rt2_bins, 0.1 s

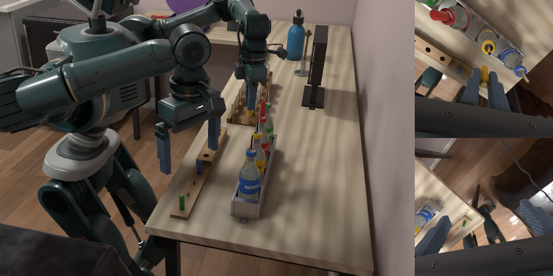R 402 -389 344, 0 0 -100, -50 -86 0, 110. L 449 11 277, 0 0 -100, 41 -91 0, 13. Base. Camera 604 -1051 773, -22 84 -49, 97 26 2

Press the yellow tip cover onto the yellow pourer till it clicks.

0 128 128 128 128 128 128 0 133 130 130 128 128 128 255 128 128 128
